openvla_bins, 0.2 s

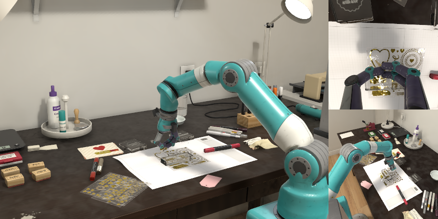R 5 133 1443, -6 87 49, 81 -24 53, 0, tips 0 -6 107, 10 4 109, -10 2 108. Camera 581, 1 -96 -29

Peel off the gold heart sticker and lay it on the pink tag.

132 121 120 128 128 128 0 128 128 128 128 128 128 128 128 128
